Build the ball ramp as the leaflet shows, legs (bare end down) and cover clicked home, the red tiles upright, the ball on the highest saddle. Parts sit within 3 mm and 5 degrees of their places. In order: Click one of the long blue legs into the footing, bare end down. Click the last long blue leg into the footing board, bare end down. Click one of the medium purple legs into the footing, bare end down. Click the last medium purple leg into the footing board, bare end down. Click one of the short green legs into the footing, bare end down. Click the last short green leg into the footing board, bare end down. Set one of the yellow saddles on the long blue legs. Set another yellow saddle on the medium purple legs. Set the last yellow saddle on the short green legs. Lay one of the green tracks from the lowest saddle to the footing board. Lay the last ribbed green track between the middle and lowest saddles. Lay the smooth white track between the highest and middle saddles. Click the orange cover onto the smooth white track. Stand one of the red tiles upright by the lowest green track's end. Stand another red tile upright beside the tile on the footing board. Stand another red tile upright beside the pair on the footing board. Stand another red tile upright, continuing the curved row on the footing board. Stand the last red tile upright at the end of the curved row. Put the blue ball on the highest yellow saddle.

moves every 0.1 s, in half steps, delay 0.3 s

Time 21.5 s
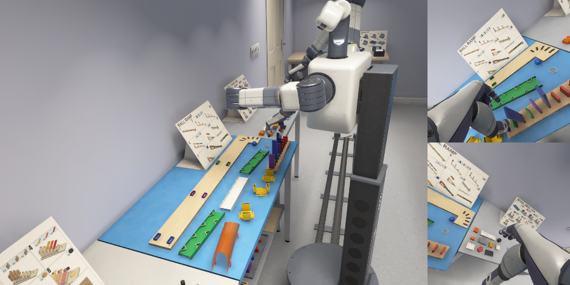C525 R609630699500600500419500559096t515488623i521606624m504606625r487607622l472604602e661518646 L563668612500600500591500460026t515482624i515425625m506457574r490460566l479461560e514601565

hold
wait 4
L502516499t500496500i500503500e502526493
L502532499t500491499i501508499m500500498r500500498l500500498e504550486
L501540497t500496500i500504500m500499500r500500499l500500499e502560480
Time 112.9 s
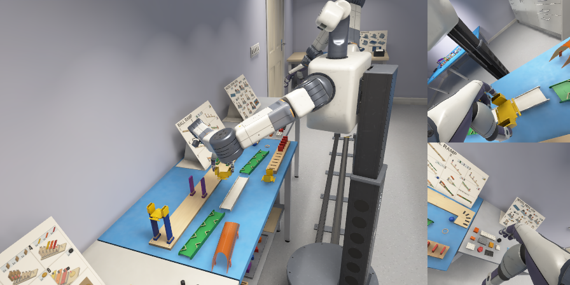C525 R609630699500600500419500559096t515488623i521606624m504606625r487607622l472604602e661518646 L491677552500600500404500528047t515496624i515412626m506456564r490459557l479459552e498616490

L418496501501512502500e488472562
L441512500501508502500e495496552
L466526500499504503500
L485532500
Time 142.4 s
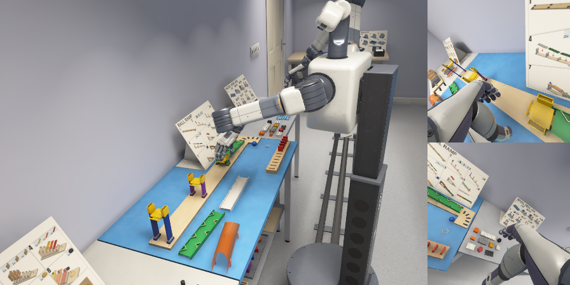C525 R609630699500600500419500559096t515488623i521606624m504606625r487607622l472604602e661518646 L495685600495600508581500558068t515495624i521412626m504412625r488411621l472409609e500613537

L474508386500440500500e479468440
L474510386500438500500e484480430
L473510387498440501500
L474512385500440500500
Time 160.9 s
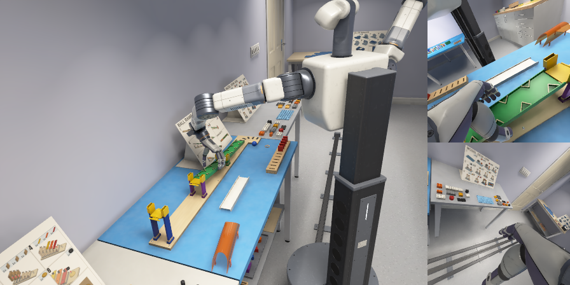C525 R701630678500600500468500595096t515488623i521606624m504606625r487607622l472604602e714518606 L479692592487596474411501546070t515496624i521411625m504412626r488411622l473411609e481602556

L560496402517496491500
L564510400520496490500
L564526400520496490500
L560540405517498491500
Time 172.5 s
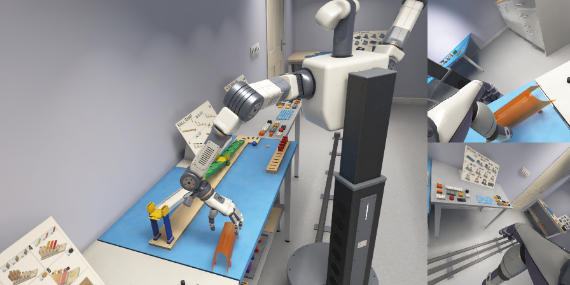C525 R702630678500600500468500595096t515488623i521606624m504606625r487607622l472604602e714518606 L491688463500600500404500528072t515497625i521410626m504410626r488409622l472408608e514574473

hold
hold
hold
hold
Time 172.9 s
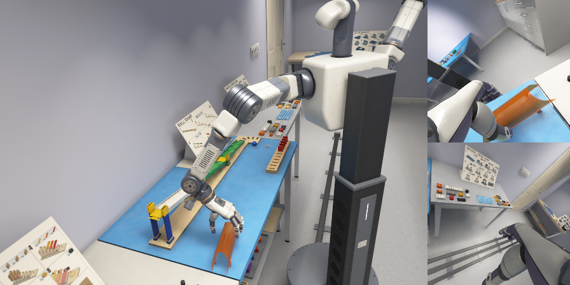C525 R702630678500600500468500595096t515488623i521606624m504606625r487607622l472604602e714518606 L491690463500600500404500528072t515497625i521410626m504410626r488409622l472408608e514577474

L500516500
L501532498
L500546500e494540501
L500550500e506552492
L499544502e521556486
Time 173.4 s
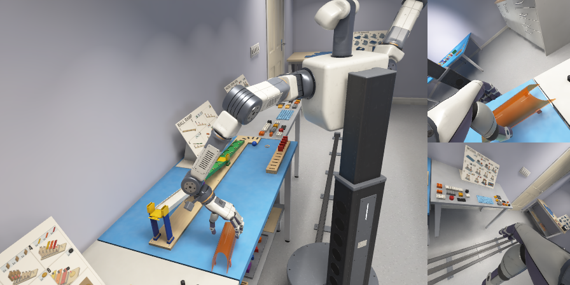C525 R702630678500600500468500595096t515488623i521606624m504606625r487607622l472604602e714518606 L491692463500600500404500528072t515497625i521410626m504410626r488409622l472408608e513577474

L500532500e526554482
L501516498499498502500e520530487
Le509510494
hold
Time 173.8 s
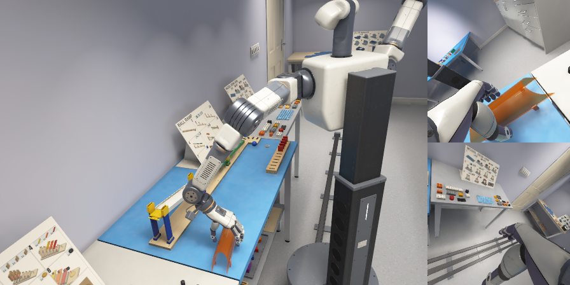C525 R701630678500600500468500595096t515488623i521606624m504606625r487607622l472604602e714518606 L491701463500600500404500528072t515497625i521410626m504410626r488409622l472408608e514587473

hold
hold
L500502500t500496500i500504500m500505500r500504500l500505501
Ll500505501
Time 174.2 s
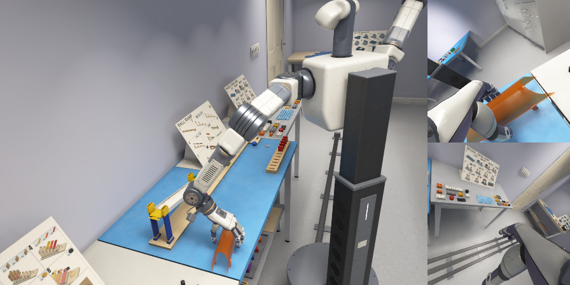C525 R701630678500600500468500595096t515488623i521606624m504606625r487607622l472604602e714518606 L491703463500600500404500527072t515497625i521410626m504410626r488409622l472408608e517591471

Lt500496500i500504500m500505500r500504500l500505500
Lt500496500i500504500m500505500r500504500l499500499
Li500504500m500505500r500504500l499498499
Lt500496500i500504500m500505500r500505500l499497498
Lt500496500i500504500m500506500r500505500l499497498
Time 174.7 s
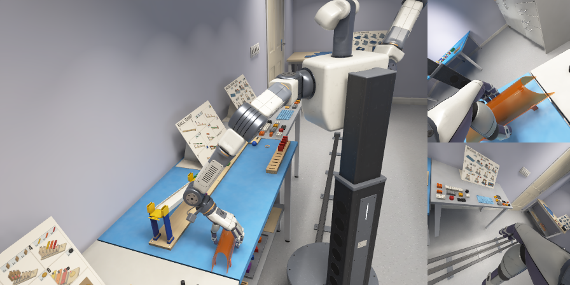C525 R702630678500600500468500595096t515488623i521606624m504606625r487607622l472604602e714518606 L491703463500600500404500527064t515493625i521413626m504414626r488413622l473416611e516591471

Lt500496500i500505500m500506500r500505500l499497498
Lt500496500i500505500m500506500r500505500l499492498
Lt500501500i500505500m500500499r500505500
Li500505500r500505500
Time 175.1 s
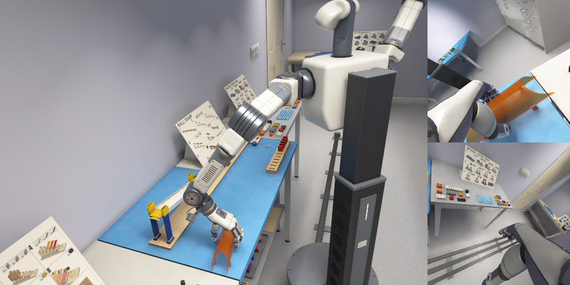C525 R702630678500600500468500595096t515488623i521606624m504606625r487607622l472604602e714518606 L491703463500600500404500527054t515489625i521418626m504421626r488419622l473418611e516591471

L500498500t500493499i500502499m500503499r500505500
L500484500t500485498i500504499m500505499r500502499
L498464503t501478497i500506499m500507499r500502499
L492438511498502499500t500481498i500508499r500503499
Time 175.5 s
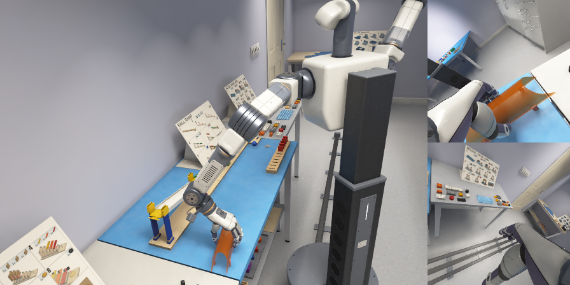C525 R702630678500600500468500595096t515488623i521606624m504606625r487607622l472604602e714518606 L491703463500600500404500527053t515491625i521423626m504422625r488424622l472410609e516591471

L482420524497502498500t500481498i500509499m500507499r500502499e499444502
L467414543495504496500e490446510
L454416558494504495500e482458517
L441424571494506495500r500502500
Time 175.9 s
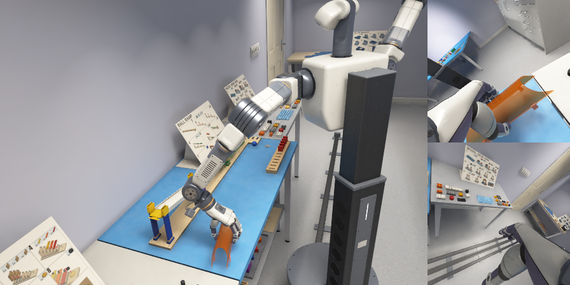C525 R701630678500600500468500595096t515488623i521606624m504606625r487607622l472604602e714518606 L490696463500600499404500528049t516488624i521423625m504424625r488424622l472410609e517585471

L435432576491506496500
L433444582489506494500
L430450585489506494500e445504549
L428458588489506494500e444516553
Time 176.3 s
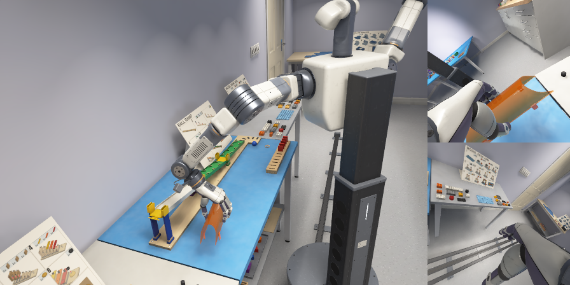C525 R702630678500600500468500595096t515488623i521606624m504606625r487607622l472604602e714518606 L482679474502600495405504530049t516488624i520423625m504424625r488424621l472410609e513576474

L427462590491506496500t499482498e441520561
L425470591489506494500e436526574
L424476593488506496500
L425488591488506496500
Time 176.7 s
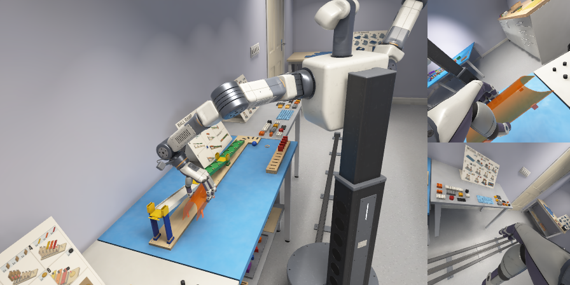C525 R702630678500600500468500595096t515488623i521606624m504606625r487607622l472604602e714518606 L469668490506599488406510534049t516488624i520423625m504424625r487424622l472410609e503576483

L429498589490506497500
L441512574491506498500
L456524554491504498500
L474534531
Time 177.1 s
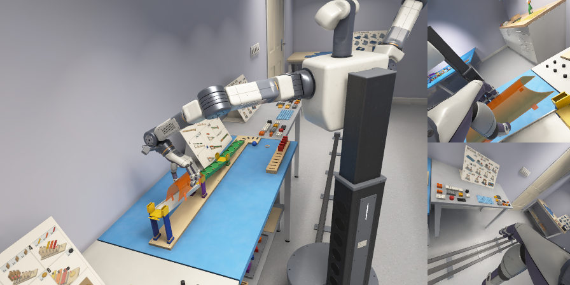C525 R701630678500600500468500595096t515488623i521606624m504606625r487607622l472604602e713518606 L453663508509598480408516537049t516488625i520423625m504424625r487424622l472410609e490581500

L489536514
L497524500
hold
hold
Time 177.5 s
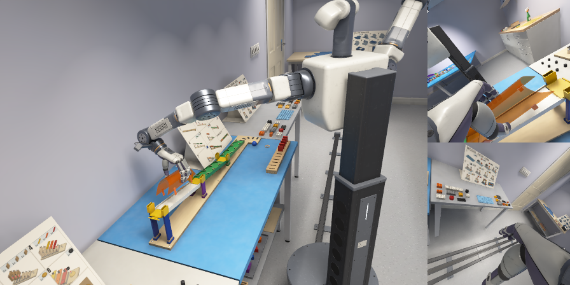C525 R702630678500600500468500595096t515488623i521606624m504606625r487607622l472604602e713518606 L444667520510596475410520538049t516488625i520423625m504424625r487424622l472410609e482589517

hold
hold
hold
hold
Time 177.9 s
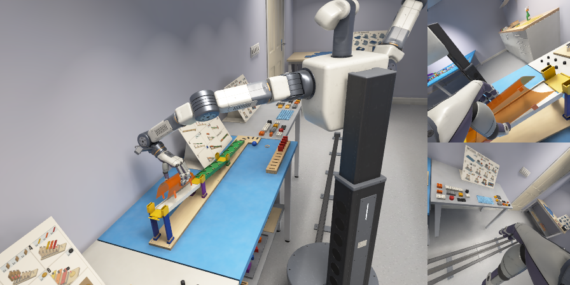C525 R702630678500600500468500595096t515488623i521606624m504606625r487607622l472604602e713518606 L444670520510596475410519538049t516488625i520423625m504424625r487424622l472410609e482590519

L501500498504504498500
L501502498507508498500t498482497
L500506497
L500508497
L500510497
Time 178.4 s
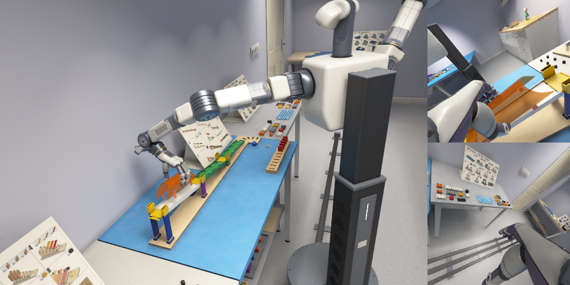C525 R701630678500600500468500595096t515488623i521606624m504606625r487607622l472604602e713518606 L444670520510597476410519540049t515488625i520423625m504424625r487424622l472410609e482590519

L500508497
L504504498
L507502498t501481498m501508498
L508500496502500501500
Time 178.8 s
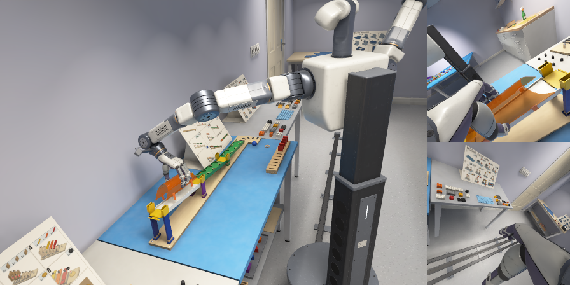C525 R702630678500600500468500595096t515488623i521606624m504606625r487607622l472604602e713518606 L444672519510597477411519542049t514488624i520423625m504424625r487424622l472410609e482590519

L509500494504502505500
L511502496506502512500
L512504494508504516500
L512504494510504520500
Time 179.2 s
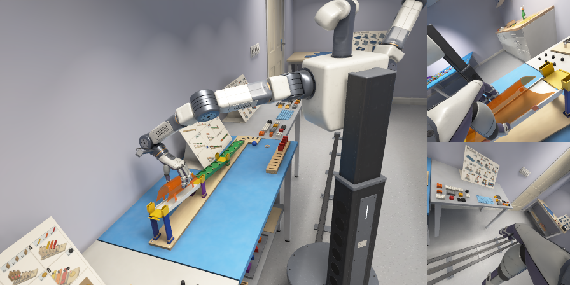C525 R702630678500600500468500595096t515488623i521606624m504606625r487607622l472604602e713518606 L445673519509597478411518542049t515488624i521423625m504424625r487424622l472410609e482589518

L511502496510504520500
L506504495507502513500
L501506496
L496508499
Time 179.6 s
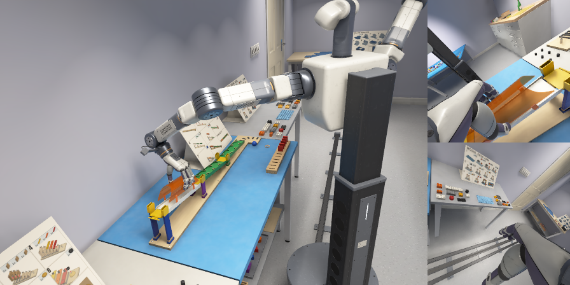C525 R702630678500600500468500595096t515488623i521606624m504606625r487607622l472604602e713518606 L447673518497599483411505545049t515488624i521423625m504424625r487424622l472410609e485585509

L493508502
hold
hold
hold
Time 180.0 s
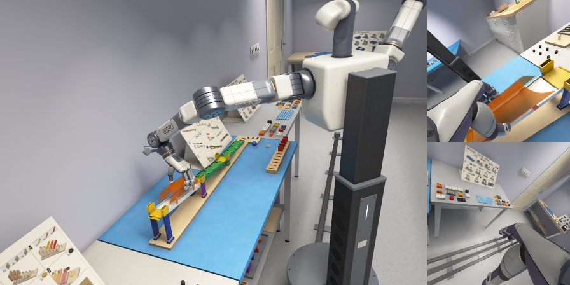C525 R701630678500600500468500595096t515488623i521606624m504606625r487607622l472604602e713518606 L447675518493599485411500546049t515488624i521423625m504424625r487424622l472410609e487583506

L500504500
L498508499
L498512499
L500512497
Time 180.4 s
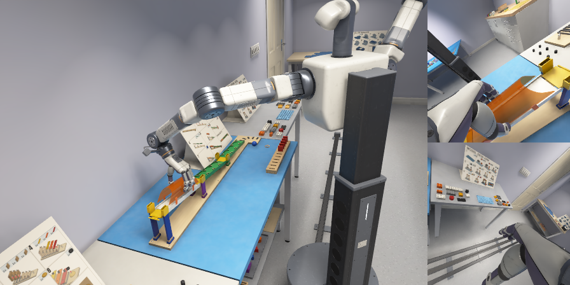C525 R702630678500600500468500595096t515488623i521606624m504606625r487607622l472604602e713518606 L446675518493599485411500546049t515488625i521423625m504424625r487424622l472410609e486584507

L500510497
L500508497
L500506500
L500508500
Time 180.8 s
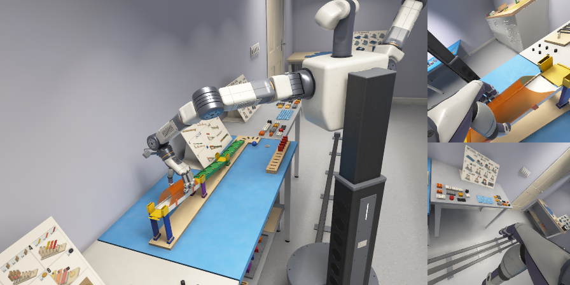C525 R701630678500600500468500595096t515488623i521606624m504606625r487607622l472604602e713518606 L446677517493599485411500546049t515488625i521423625m504424625r487424622l472410609e486584508

hold
hold
hold
L498496499
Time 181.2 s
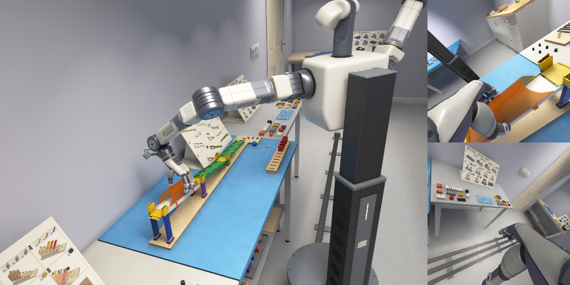C525 R702630678500600500468500595096t515488623i521606624m504606625r487607622l472604602e713518606 L446678517493599485411500546049t515488625i521423625m504424625r487424622l472410609e485584508

L498490499
L500490500
hold
hold
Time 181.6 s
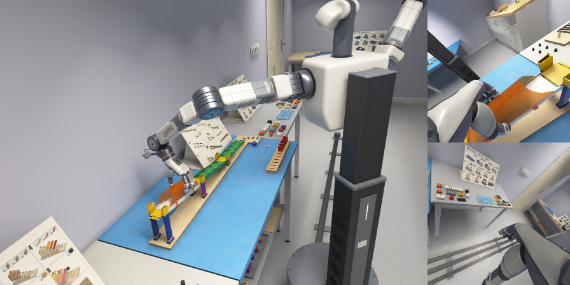C525 R702630678500600500468500595096t515488623i521606624m504606625r487607622l472604602e713518606 L446677517493599485411500546049t515488625i521423625m504424625r487424622l472410609e486584508

hold
hold
hold
hold
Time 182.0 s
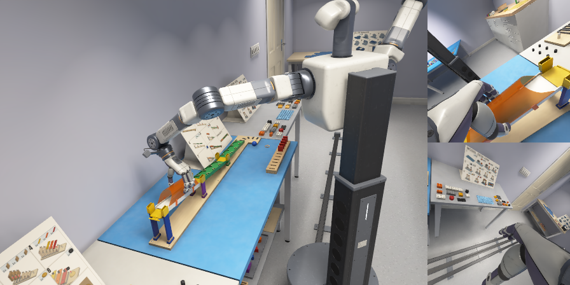C525 R702630678500600500468500595096t515488623i521606624m504606625r487607622l472604602e713518606 L446677517493599485411500546049t515488625i521423625m504424625r487424622l472410609e486584507

L500502500500500503500
L501504498500498503500t499486498i500506499m500506498r501502500
L501504498t500495500i500502500m500502500r500501500
L500504500t500501500i500499500m500499500r500499500l500499500
Lt500503500i500497500m500497500r500497500l500497499
L500498500t500504500i500495500m500495500r500494500l500495498
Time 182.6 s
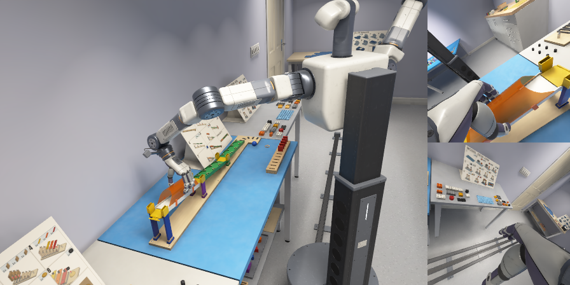C525 R702630678500600500468500595096t515488623i521606624m504606625r487607622l472604602e713518606 L446677517492599485411499545049t515488624i521423625m504424625r488424622l472410609e486584507

L501486498t500511500i500487500m500486500r500486500l500492497
L501472498t500507500i500489500m500488500l500495498e509496479
L500454500t500503500m500492500l500499500
L499444502l500505502
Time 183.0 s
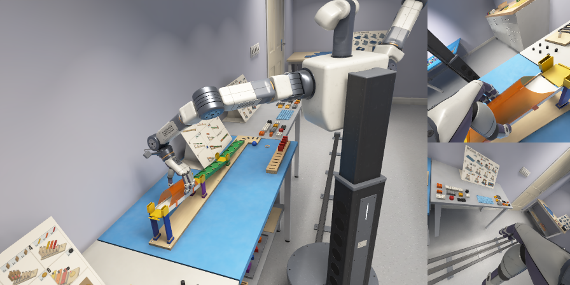C525 R701630678500600500468500595096t515488623i521606624m504606625r487607622l472604602e713518606 L446677517492599485411499545056t515491625i521420625m504421625r488421622l472408608e486584507

L498448499
L500460500t500499500
L500478500
L500492500
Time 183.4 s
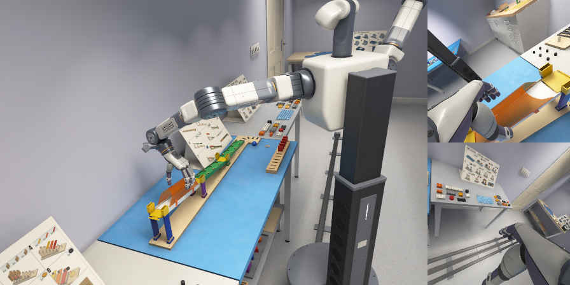C525 R702630678500600500468500595096t515488623i521606624m504606625r487607622l472604602e713518606 L446669517492599486411499545073t515498625i521410625m504409625r488409622l472405607e488582503

hold
hold
Lm500501500
Lt500503500i499495500m500513497r500507499l500501501
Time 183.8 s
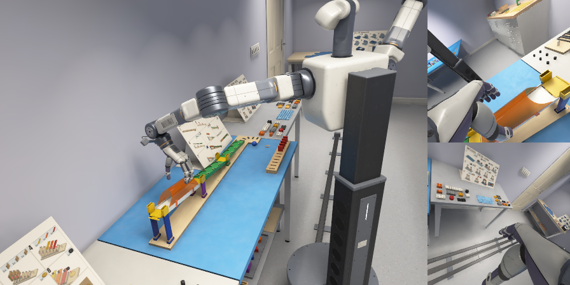C525 R702630678500600500468500595096t515488623i521606624m504606625r487607622l472604602e713518606 L446664517492599486411499545072t515497625i521410625m504409625r488409622l472408608e489581501

Lt500509500i497490500m500535482r500529491l502517503
Lt500513499i495489499m501541463r502547467l506545491
Lt500512498i496490498m502531455r502541452l507552465
Lr502520457l503532450
Li499497499r501504477l500506462
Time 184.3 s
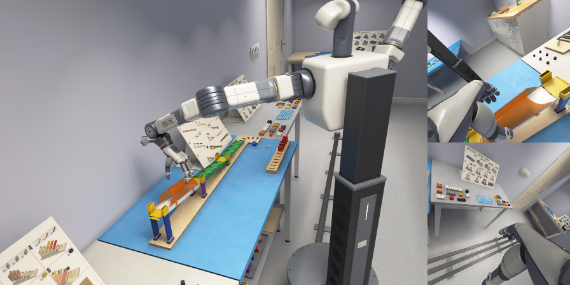C525 R702630678500600500468500595096t515488623i521606624m504606625r487607622l472604602e713518606 L446664517492599485411499545071t515501625i520404626m504426620r488420620l473413610e489581501

Lm500500496l499497483
Lm500500498l500499496
Lr500500499l501500498
Lr500499499
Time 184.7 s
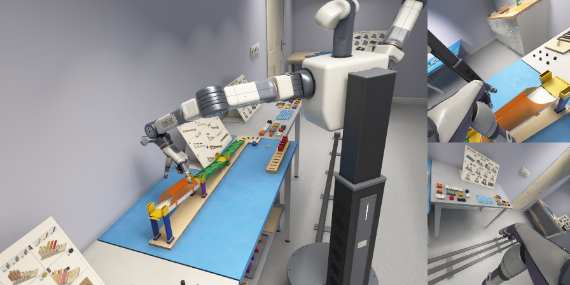C525 R702630678500600500468500595096t515488623i521606624m504606625r487607622l472604602e713518606 L446664517492599485411499545072t515512623i516394624m506457576r490460569l478462565e489581501

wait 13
L516496515501510498500t500488502i500512502
L533492533501524498500t500483502i500518502
L557494554503538500500t500485501i500516501
L572500567503548500500t500489500i500512500e508498486
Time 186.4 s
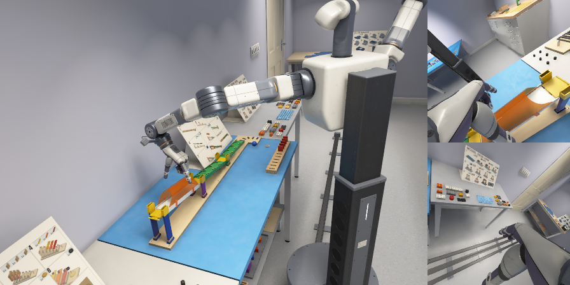C525 R702630678500600500468500595096t515488623i521606624m504606625r487607622l472604602e713518606 L446664517492599485411499545072t515513623i515394624m506457574r490460566l479461560e489581501

L583504576502554497500t500490500i500512500e503504492
L584506581502558497500t500487500i500512500
L585510583502558497500t500489500i500506500
L587512581501558496500t500492500i500505500
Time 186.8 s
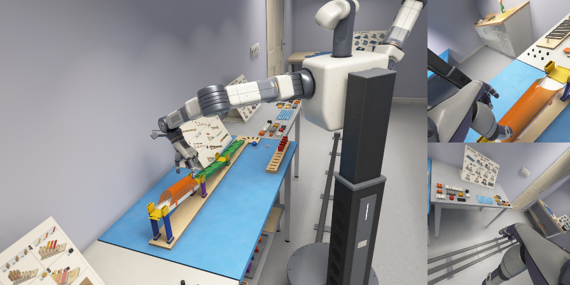C525 R702630678500600500468500595096t515488623i521606624m504606625r487607622l472604602e713518606 L456663527489599489424499565045t515495625i515413625m506457574r490460566l479461560e491580498

L585512583501558496500t500499499i500505499r500500499
L585512583501558496500t500499500i500503500
L585514580501556496500t500496499i500505499
L584514581501558496500t501489498i501510498m500500497r500500498l500499498
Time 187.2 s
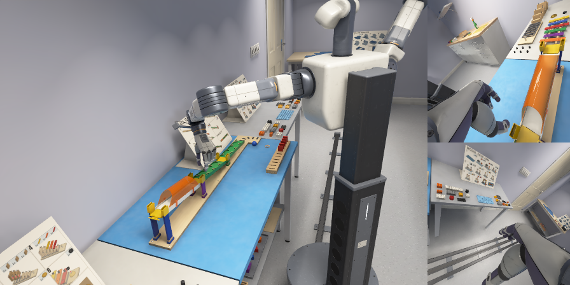C525 R702630678500600500468500595096t515488623i521606624m504606625r487607622l472604602e715518606 L473665543488599495456499590026t515482625i515424626m506457574r490460566l479461560e489581501

L584514581500558497500t500498500i500502500m500499500r500500501l500499500
L585514583500558497500t499503501i499496501m500500501r500500501l500500501
L584516581500558497500t499505501
L584518581499558494500
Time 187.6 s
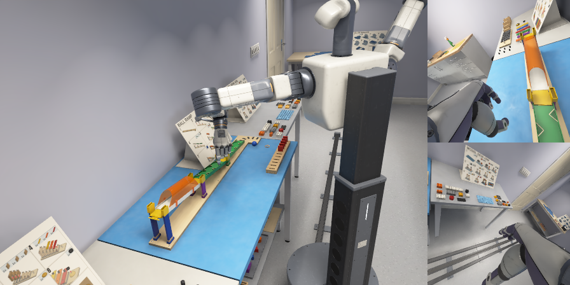C525 R702630678500600500468500595096t515488623i521606624m504606625r487607622l472604602e715518606 L490667560489599500495500600018t516477624i516431624m506457573r490460565l479461559e483586515

L584518581498556496500
L587518581498558496500e510538636
L585518580500558497500e520514646
L583516583500558497500e534496654
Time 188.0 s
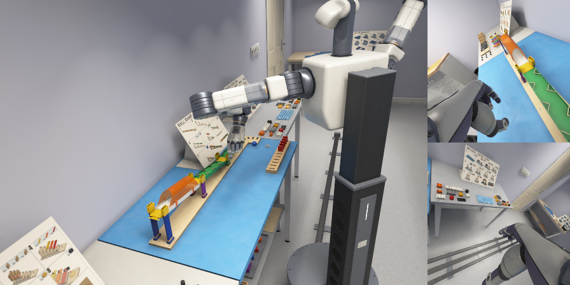C525 R702630678500600500468500595096t515488623i521606624m504606625r487607622l472604602e715518606 L507670576492600503535500594022t515479624i515427625m506457574r490460566l479461560e480596537

L584518581498558499500e547482656
L584520581497556498500e565472655
L584520581497556498500e573470641
L584520581497556498500
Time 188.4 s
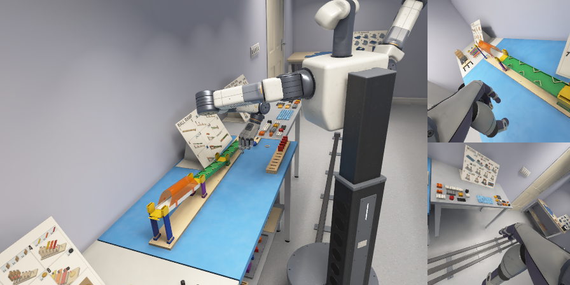C525 R701630678500600500468500595096t515488623i521606624m504606625r487607622l472604602e714518606 L527675595496600505573500569022t515479624i515427625m506457574r490460566l479461560e486600574

L582522580498558499500
L584524581498558499500
L582526580498558499500
L585526580498556499500
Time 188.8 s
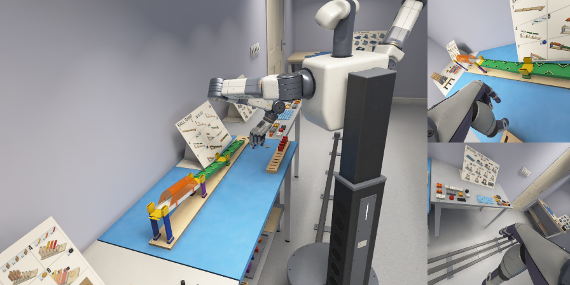C525 R702630678500600500468500595096t515488623i521606624m504606625r487607622l472604602e713518606 L542678609498600504592500540022t515479624i515427625m506457574r490460566l479461560e498596594

L583530579498556499500
L581532579498556499500
L572536570497550500500e563518533
L561538559497542500500
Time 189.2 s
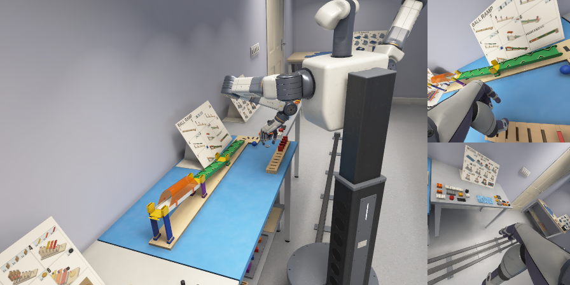C525 R701630678500600500468500595096t515488623i521606624m504606625r487607622l472604602e713518606 L558683626500600502600500501022t515479624i515427625m506457574r490460566l479461560e514599610

L541542539500528500500
L522544524501516498500e520536500
L508542509501506498500e501546488
L500538503e498544486
